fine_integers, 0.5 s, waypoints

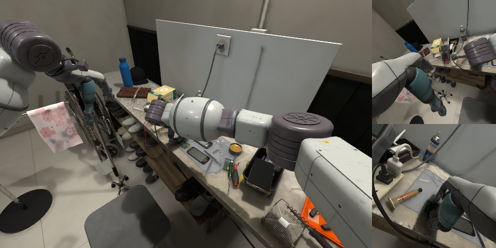R 870 86 12, 1 -1 -100, 70 -71 2, 18, tips 24 31 133, 26 84 135, 8 54 86. L 726 346 274, 0 0 -100, -100 0 0, 119, tips 22 14 152, 30 -130 154, 6 -130 154. Camera 262 7 574, 79 7 -60, 8 -100 0
87040,8644,1191,28944,11806,93,1794,2381,3104,13334,2594,8431,13541,839,5444,8601,72642,34598,27429,22214,-22205,-2,11900,2154,1354,15194,2989,-12960,15360,580,-13011,15448

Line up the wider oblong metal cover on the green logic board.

87041,8642,791,29005,11681,-54,1657,2379,3219,13256,2534,8210,13495,836,5444,8591,72579,34609,27491,22208,-22216,-4,11900,2154,1354,15194,2989,-12959,15360,580,-13011,15448
